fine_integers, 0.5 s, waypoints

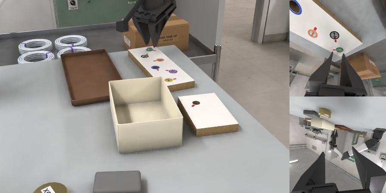R 193 -91 125, 48 84 -26, -85 37 -37, 75. L 535 483 42, 28 22 -93, -63 77 -1, 26. Camera 387 -382 363, 13 86 -49, 99 -16 -1
19256,-9056,12508,-12345,13922,4580,7500,53517,48285,4214,-9396,26246,1630,2577

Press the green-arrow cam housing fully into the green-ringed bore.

19276,-9070,12500,-12338,13930,4572,7500,53490,48481,4229,-9414,26239,1625,0
